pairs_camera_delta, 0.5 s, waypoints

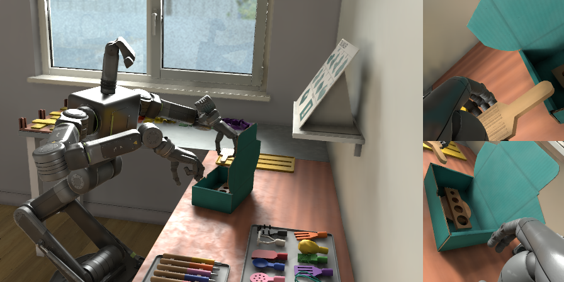R -82 132 1532, 12 92 37, 92 -24 30, 50, tips 15 14 124, 24 79 125, 6 79 125, -10 40 66, -22 39 60. L 66 52 1895, -2 95 30, -97 -10 22, 48, tips 15 -15 124, 21 -78 125, 4 -78 126, -12 -77 122, -28 -73 109. Base. Camera 731, 4 -95 -30

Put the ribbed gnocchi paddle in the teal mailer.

R: position x=-1 y=+0 z=-1 grip=-1 thumb thumb_x=+0 thumb_y=+0 thumb_z=+0 index index_x=+0 index_y=+1 index_z=+0 middle middle_x=+1 middle_y=+0 middle_z=+0 ring ring_x=+0 ring_y=+0 ring_z=+1 little little_x=+0 little_y=+0 little_z=+0 | L: position x=-3 y=+61 z=-160 rotation rx=-0.4 ry=+8.6 rz=+2.5 grip=-15 thumb thumb_x=+0 thumb_y=-29 thumb_z=-7 index index_x=+0 index_y=+17 index_z=-3 middle middle_x=+0 middle_y=+10 middle_z=-2 ring ring_x=+0 ring_y=+4 ring_z=-1 little little_x=+0 little_y=+0 little_z=+0 | base forward=+0 left=+0 turn_left=+0.0
